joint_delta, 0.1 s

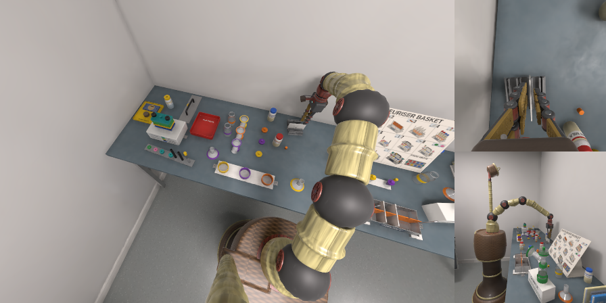R joints 3 45 19 58 0 57 74, 785 -40 99, 0 0 -100, -98 -21 0, 13. Torso joints 283. Base. Camera 43 211 895, 45 14 -88, 30 -95 0

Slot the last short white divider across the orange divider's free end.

R500512504496500488500500 B500500500
